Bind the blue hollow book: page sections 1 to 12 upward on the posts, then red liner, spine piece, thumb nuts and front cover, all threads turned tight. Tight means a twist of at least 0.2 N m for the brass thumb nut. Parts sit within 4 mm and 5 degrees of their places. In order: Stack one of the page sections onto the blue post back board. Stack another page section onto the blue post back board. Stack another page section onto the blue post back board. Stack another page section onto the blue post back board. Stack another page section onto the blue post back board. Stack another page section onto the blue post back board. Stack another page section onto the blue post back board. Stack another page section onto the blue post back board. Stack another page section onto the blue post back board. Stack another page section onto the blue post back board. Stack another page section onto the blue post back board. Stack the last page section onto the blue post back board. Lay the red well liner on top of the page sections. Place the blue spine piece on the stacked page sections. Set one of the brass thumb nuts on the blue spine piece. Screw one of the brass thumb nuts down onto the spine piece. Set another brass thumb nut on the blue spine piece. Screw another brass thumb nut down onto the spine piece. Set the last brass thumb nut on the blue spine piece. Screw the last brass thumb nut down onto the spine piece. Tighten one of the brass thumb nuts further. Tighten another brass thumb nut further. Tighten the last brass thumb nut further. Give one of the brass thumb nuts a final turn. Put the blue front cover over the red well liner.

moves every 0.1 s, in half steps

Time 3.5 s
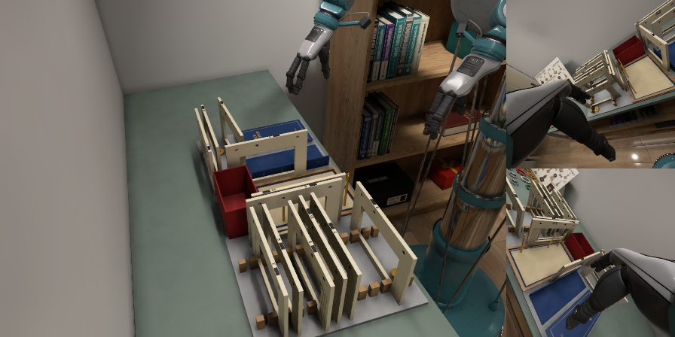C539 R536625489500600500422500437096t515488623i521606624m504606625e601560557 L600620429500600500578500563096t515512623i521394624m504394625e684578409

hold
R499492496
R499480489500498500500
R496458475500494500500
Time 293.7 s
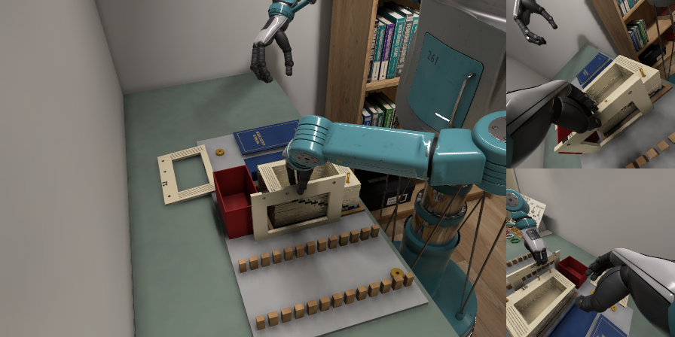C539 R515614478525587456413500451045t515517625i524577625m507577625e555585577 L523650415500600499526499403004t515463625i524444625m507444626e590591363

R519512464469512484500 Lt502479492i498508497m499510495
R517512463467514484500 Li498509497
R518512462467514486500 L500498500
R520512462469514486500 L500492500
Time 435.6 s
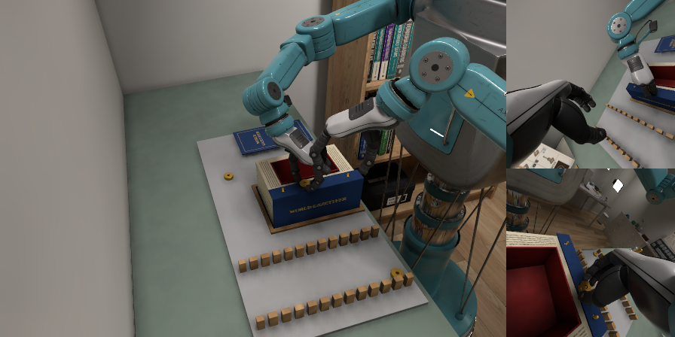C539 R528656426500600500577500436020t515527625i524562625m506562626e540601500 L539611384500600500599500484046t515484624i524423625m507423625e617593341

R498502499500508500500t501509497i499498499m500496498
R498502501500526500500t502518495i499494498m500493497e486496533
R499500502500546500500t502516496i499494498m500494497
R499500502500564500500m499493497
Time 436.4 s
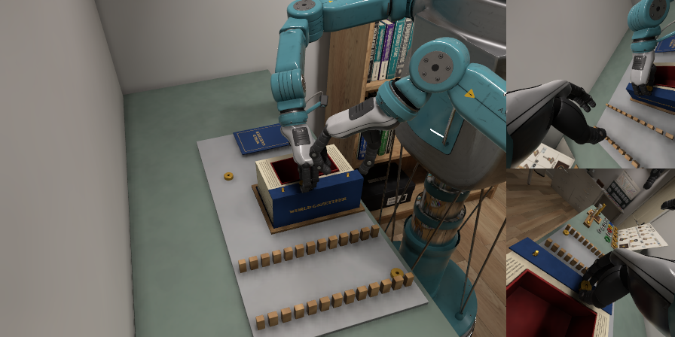C539 R528657426499600501512501401017t515530624i524562625m507563625e535596518 L539611384500600500599500484046t515484624i524423625m507423625e617593341

R500500500498562499500
R500500500498558499500t502515495i498494498m499491496
R500500500501558498500t502513496i498495498
R500500500501564498500t502515495i498494498
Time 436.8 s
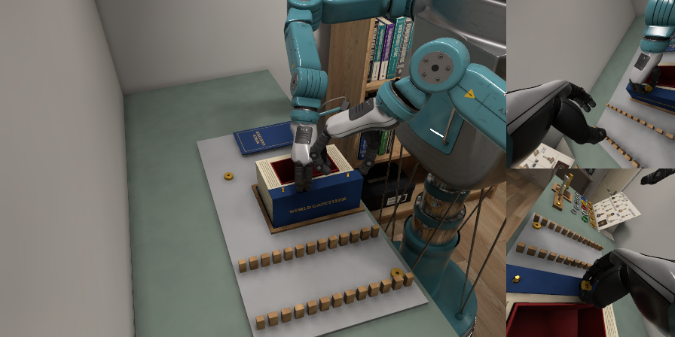C539 R528657426500600500475500403017t515530624i524562625m506563625e534590520 L539611384500600500599500484046t515484624i524423625m507423625e617593341

R500500500500570500500t502512497i499495499m500492497
R498500499500578500500t502513496i499494498
R498500499500586500500e507510456
R500500500500594500500t502516495m499491496
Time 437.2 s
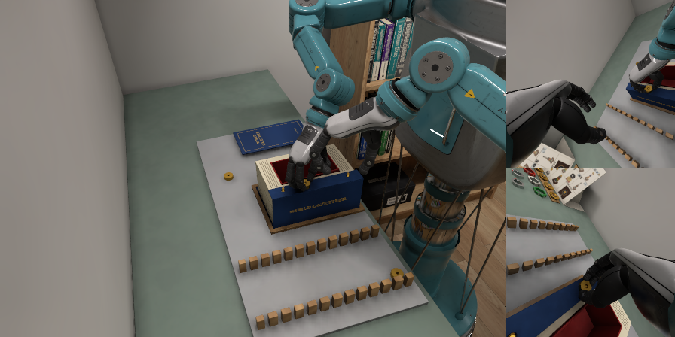C539 R528657426501600500422501438018t515530624i523562625m507563625e535592514 L539611384500600500599500484046t515484624i524423625m507423625e617593341

R500500500500598500500t501513497i499495499m499492497
R500500500500598500500t502515496i499494498m499491496e524512422
R500500500499596502500t502517495i499493498m499490496e530524421
R499500502501582502500t503519494e532538435
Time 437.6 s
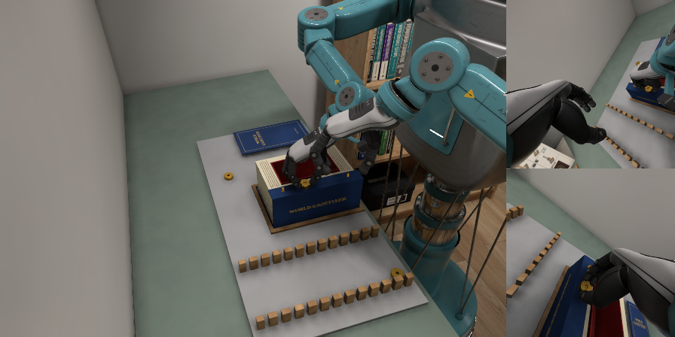C539 R528657426500600499400500503017t514530624i523561625m506563625e539595499 L539611384500600500599500484046t515484624i524423625m507423625e617593341

R499500502502562501500t503517495
R499500502502536501500t503515496i499495499m500491497
Rt503513497i499496499m500492497
hold
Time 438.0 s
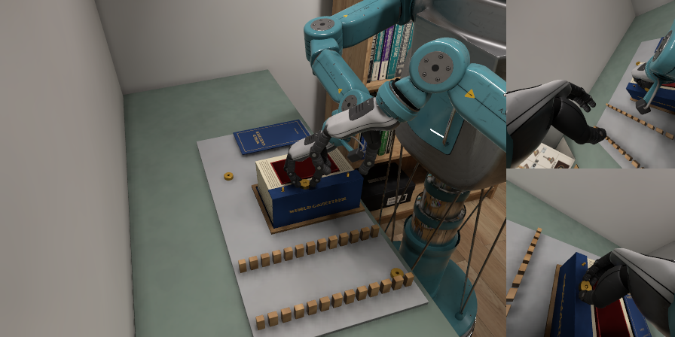C539 R528656426500600500403500526018t514529624i523562625m507563625e543600492 L539611384500600500599500484046t515484624i524423625m507423625e617593341

Rt503514496i499495498
Rt502512497i499496499m499493498
R499500502500498500500t500504499i500499500m500498499
R499500502500496500500t500499500i500501500m500501500
R500502500500482500500t500499500i500501500m500501500
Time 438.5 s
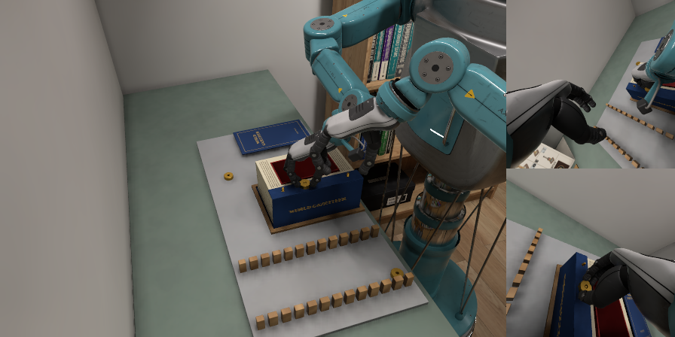C539 R528656426500600500403500524019t514529624i524562625m506563626e543599492 L539611384500600500599500484046t515484624i524423625m507423625e617593341

R500502500500462500500t500498500i500502500m500502500
R500500500500434500500t500498500i500502500m500503500e476506559
R500500500499410498500t500495500i500506500m500507500
R500500500499400498500t500494500i500507500m500507500
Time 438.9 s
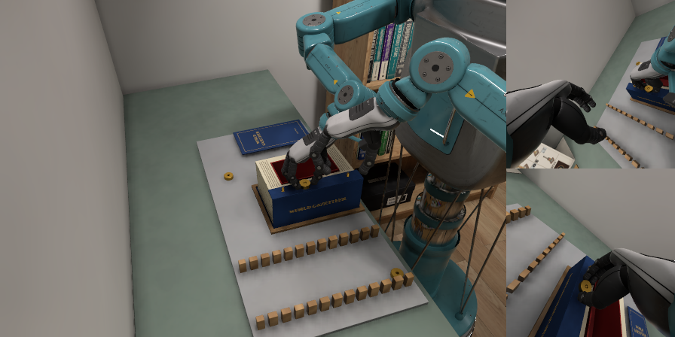C539 R528657426500600500402501479026t515525624i524566625m506567626e539600503 L539611384500600500599500484046t515484624i524423625m507423625e617593341

R499500502500398500500t500496500i500506500
R500500500500400500500i500504500e482482572
R500500500498406499500
R500500500499416498500
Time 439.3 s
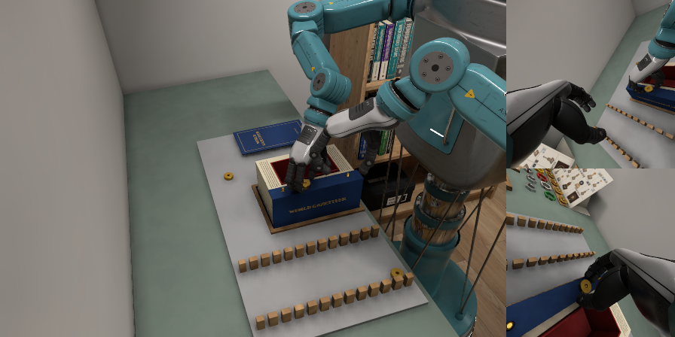C539 R528657426500600501440501420035t515521624i524572625m506572626e535597518 L539611384500600500599500484046t515484624i524423625m507423625e617593341

R500500500499426498500
R501500498498434499500
R499500498498438499500
R498500499500438500500
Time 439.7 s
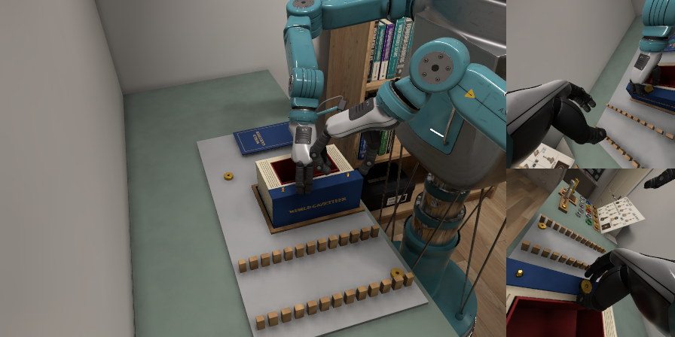C539 R528657426500600500487500401035t515521624i524572625m506572625e534595521 L539611384500600500599500484046t515484624i524423625m507423625e617593341

R498500499500438500500
R500500500500434500500
R500500500500428500500
R502500501500424500500
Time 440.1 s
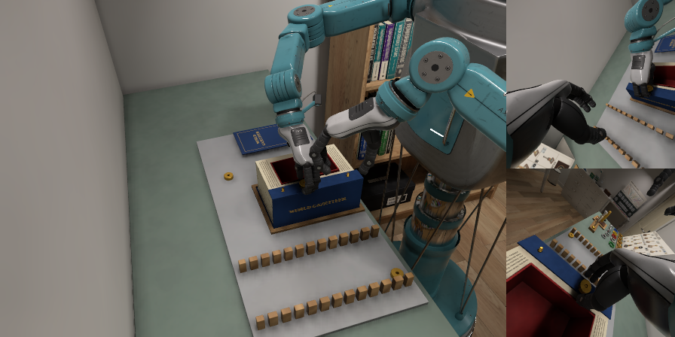C539 R527656426500600500534500406036t515521624i524572625m506572626e536600516 L539611384500600500599500484046t515484624i524423625m507423625e617593341

R502500499500422500500
R501500498500432500500
R501500498500448500500t501504500i500498500m500497500
R500500500499470502500t501509500i500492500m500491500
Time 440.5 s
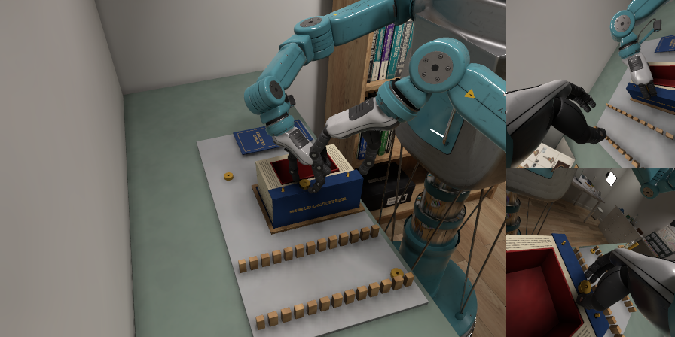C539 R528657426501600500574499433035t515522624i524572625m506571626e540602502 L539611384500600500599500484046t515484624i524423625m507423625e617593341

R499500502501488502500t500513500i500488500m500487500
Ri500488500m500494500
R500500500500502500500t500498500i500495500m500497500
R500502500500504500500t501505498i500499499m500496498
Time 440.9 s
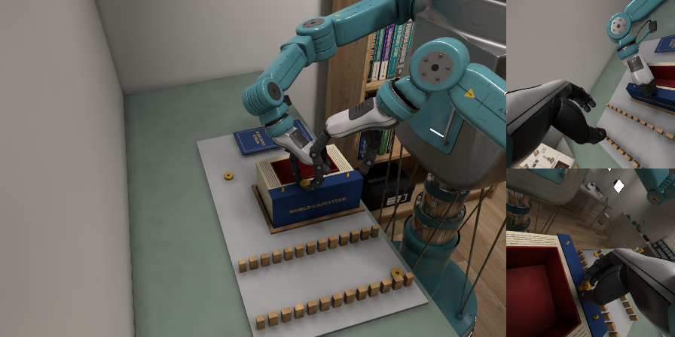C539 R528656426500600500578500437020t515528625i524563626m506563626e540602500 L539611384500600500599500484046t515484624i524423625m507423625e617593341

R498502499500508500500t502514496i499496498m500493497
R498502501502526501500t502517495i499495498m500492497e486496531
R500500500500548500500i499494498
R499500502500564500500t502517495i498492498m499491497
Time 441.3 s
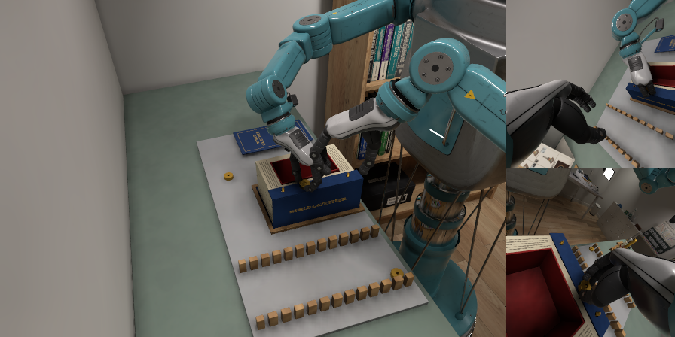C539 R528657426500600501564501423017t514530624i524563625m507562626e538602507 L539611384500600500599500484046t515484624i524423625m507423625e617593341

R500500500500572500500t503519494i498491497m499490496
R500500500498572499500t503520494i498490497m499489495e486478559
R498500499498570499500t504521493m499488495
R500500500500566500500m499489495
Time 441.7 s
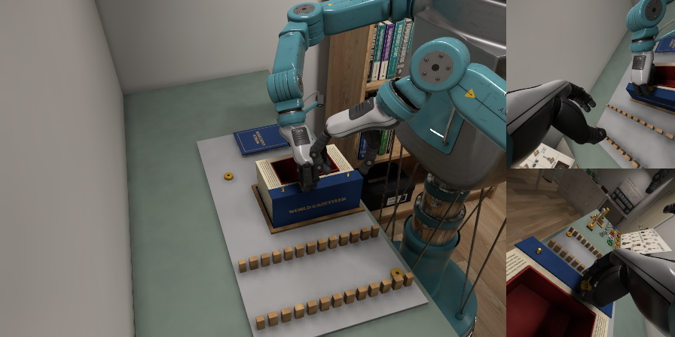C539 R528657426500600500524500403017t514530624i524562625m506562625e535598519 L539611384500600500599500484046t515484624i524423625m507423625e617593341

R500500500500562500500
R500500500498558499500
R500500500499558498500
R500500500501562498500
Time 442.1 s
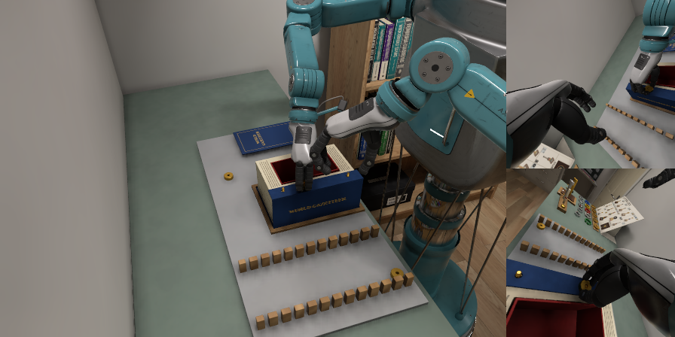C539 R528657426500600500475500403016t514531624i524563625m506561625e534593521 L539611384500600500599500484046t515484624i524423625m507423625e617593341

R500500500500568500500e501498482
R498500499500578500500
R498500499500588500500
R499500498500594500500
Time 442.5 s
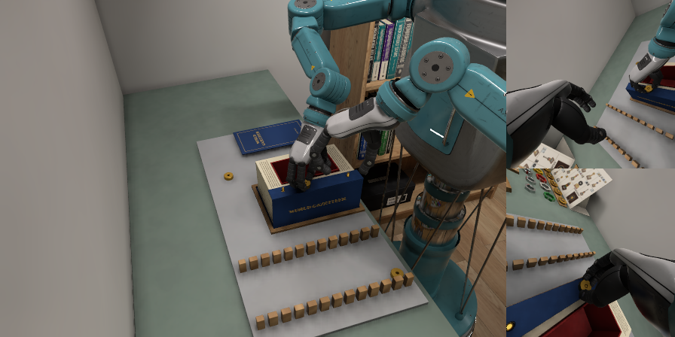C539 R528657427501600500427501431016t514530624i524563625m506561625e535594515 L539611384500600500599500484046t515484624i524423625m507423625e617593341

R499500498500598500500e518514426
R498500499500600500500
R498500499502598501500
R498500499502582501500e534530431
